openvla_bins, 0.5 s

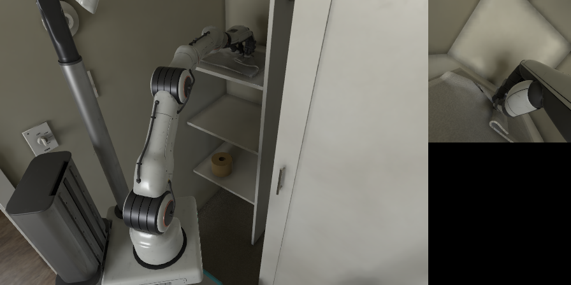R 136 -448 1364, 38 34 86, 48 -87 13, 0, tips 20 59 176, 28 71 178, 4 74 178, -18 70 173, -39 73 156. Camera 1798, -4 -77 -64

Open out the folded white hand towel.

85 154 81 101 116 145 0 128 128 128 128 128 128 128 128 128 128 128 128 128 128 128
